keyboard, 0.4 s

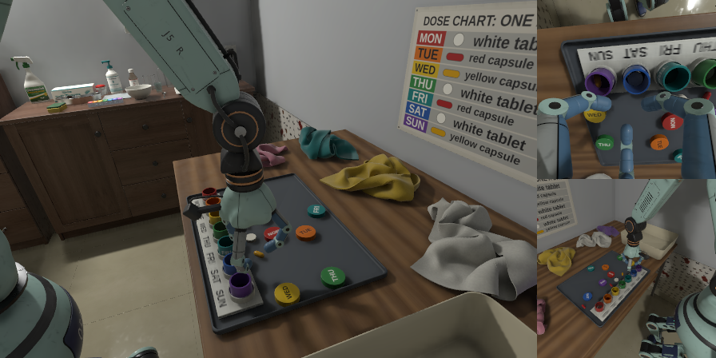R -50 381 414, 0 100 0, 26 0 96, 44, tips 0 -31 133, 26 15 133, -25 14 133. Camera 1220, -3 48 88, 100 6 0

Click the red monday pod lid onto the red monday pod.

> d29 f6 w85 q3 z4
